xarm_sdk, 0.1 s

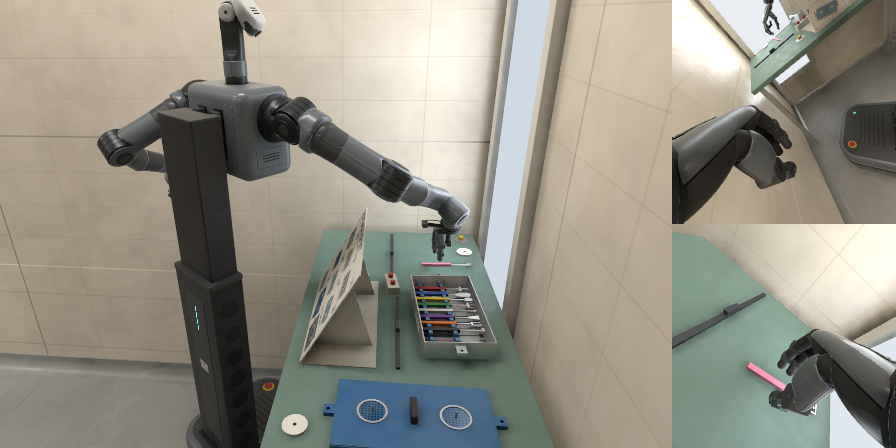R 542 -390 60, 0 1 -100, 74 67 0, 35, tips 17 21 124, 26 73 125, 6 73 125, -13 40 66. L 113 377 65, 0 0 -100, -71 71 0, 19, tips 17 -29 123, 25 -65 124, 6 -64 124, -13 -40 67. Base. Camera -716 -1175 810, 64 65 -40, 71 -70 -1
right.set_servo_cartesian([541.5, -389.6, 60.1, 179.9, -0.5, 132.4])
right.set_gripper_position(310)
right.move_thumb(16.8, 21.1, 123.7)
right.move_index(25.9, 72.9, 124.5)
right.move_middle(5.6, 72.5, 125.1)
right.move_ring(-13.1, 40.3, 66.5)
left.set_servo_cartesian([113.4, 377.5, 64.8, -180.0, 0.3, -135.1])
left.set_gripper_position(168)
left.move_thumb(16.5, -29.2, 122.9)
left.move_index(25.1, -64.9, 124.2)
left.move_middle(5.6, -64.4, 124.3)
left.move_ring(-13.1, -40.2, 66.5)
base.move(0.0, 0.0, 0.0)

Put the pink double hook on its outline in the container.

right.set_servo_cartesian([555.1, -381.0, 44.4, 179.7, -0.2, 132.3])
right.move_thumb(16.9, 20.6, 123.7)
right.move_index(26.2, 73.1, 124.9)
right.move_ring(-13.2, 40.3, 66.6)
left.set_servo_cartesian([113.0, 377.4, 64.8, -180.0, 0.3, -135.1])
left.set_gripper_position(170)
left.move_thumb(17.2, -29.1, 122.9)
left.move_middle(5.6, -64.5, 124.3)
left.move_ring(-13.1, -39.9, 66.5)
base.move(-0.1, 0.0, 0.0)
